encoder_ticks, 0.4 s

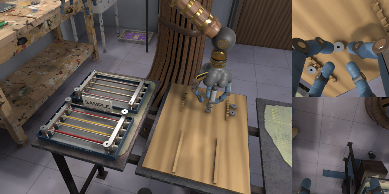R joints 84 65 -101 133 64 -100 -41, 462 -352 237, 0 0 -100, 0 100 0, 195, tips 0 -110 179, 109 0 179, 0 109 179, -109 0 179. L joints 8 88 130 108 -73 -54 9, 377 629 84, 0 -1 -100, 66 -75 0, 40, tips 0 30 179, 29 0 179, 0 -30 179, -30 0 179. Torso joints 490. Camera 1049 1027 730, -48 -59 -65, -77 63 -1
3008,2783,903,3561,2778,913,1579,195,0,-110,179,109,0,179,0,109,179,-109,0,179,2141,3046,3523,3278,1216,1434,2145,40,0,30,179,29,0,179,0,-30,179,-30,0,179,490

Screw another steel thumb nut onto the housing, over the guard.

3008,2783,902,3561,2778,913,1579,195,0,-110,179,109,0,179,0,109,179,-109,0,179,2144,3035,3515,3276,1227,1424,2176,40,0,30,179,29,0,179,0,-30,179,-30,0,179,490
